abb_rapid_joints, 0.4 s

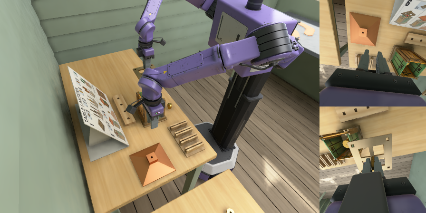R joints 120 27 51 98 94 77 -154, 506 -117 242, -1 1 -100, 14 -99 -1, 12. L joints 123 27 32 82 -31 -70 -124, 579 242 223, 0 0 -100, 14 -99 0, 24. Torso joints 825. Base. Camera 708 697 806, -23 -66 -72, -95 31 2
T_ROB_R: MoveAbsJ [120.1,27.1,51.4,97.8,94.4,77.1,-154.0], vmax, fine, tool0;
T_ROB_R: g_MoveTo 12.1;
T_ROB_L: MoveAbsJ [122.9,27.4,32.5,82.4,-30.8,-70.1,-124.2], vmax, fine, tool0;
T_ROB_L: g_MoveTo 24.0;
Set_torso [824.8];
Set_base [0.0,0.0,0.0];

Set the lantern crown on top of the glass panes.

T_ROB_R: MoveAbsJ [113.8,10.2,57.1,83.4,96.3,79.5,-150.1], vmax, fine, tool0;
T_ROB_R: g_MoveTo 0.0;
T_ROB_L: MoveAbsJ [123.0,27.3,32.4,82.5,-30.8,-70.1,-124.1], vmax, fine, tool0;
Set_base [-0.2,0.0,0.0];
